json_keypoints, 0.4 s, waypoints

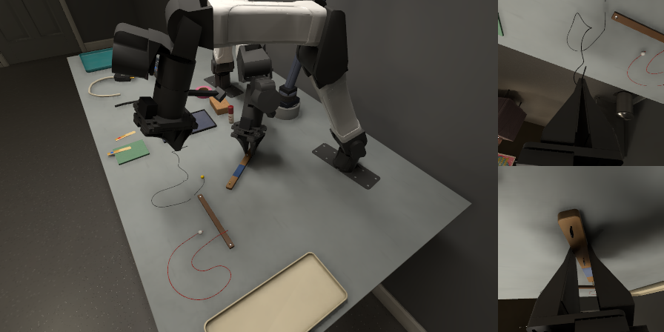R 249 90 864, 40 20 -90, -45 89 0, 17. L 466 98 1013, 36 -12 -93, 2 99 -12, 1. Camera 624 506 1381, -46 -52 -72, -76 65 2
{"right": {"points": [202.0, 65.9, 971.2, 257.7, 73.2, 863.6, 241.1, 106.2, 863.6]}, "left": {"points": [422.9, 111.8, 1124.8, 465.8, 108.4, 1012.2, 465.5, 87.4, 1014.7]}}

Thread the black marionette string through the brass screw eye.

{"right": {"points": [201.8, 65.8, 971.2, 256.4, 75.1, 863.5, 241.8, 104.3, 863.6]}, "left": {"points": [422.9, 111.9, 1124.8, 465.7, 108.1, 1012.3, 465.4, 87.8, 1014.7]}}
